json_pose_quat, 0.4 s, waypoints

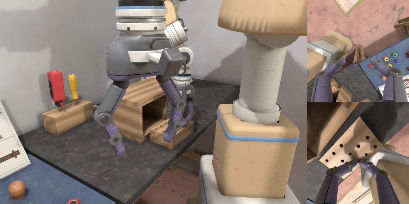R 210 -108 62, 0 0 -100, -98 -20 0, 3, tips 0 -10 145, 0 9 146. L 282 353 258, -1 0 -100, 85 52 -1, 62, tips 0 39 146, 0 -39 146. Base. Camera 246 652 430, 7 -93 -36, -100 -8 0
{"right": {"position": [0.210, -0.108, 0.062], "rotation": [0.000, -0.776, 0.631, 0.001], "gripper": 0.003, "thumb": [0.000, -0.010, 0.145], "index": [0.000, 0.009, 0.146]}, "left": {"position": [0.282, 0.353, 0.258], "rotation": [0.006, -0.488, -0.873, 0.001], "gripper": 0.062, "thumb": [0.000, 0.039, 0.146], "index": [0.000, -0.039, 0.146]}, "base": [0.000, 0.000, 0.000]}

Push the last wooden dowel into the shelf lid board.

{"right": {"position": [0.245, -0.168, 0.182], "gripper": 0.000, "thumb": [0.000, -0.001, 0.141], "index": [0.000, -0.005, 0.139]}, "left": {"thumb": [0.000, 0.040, 0.146], "index": [0.000, -0.039, 0.147]}}
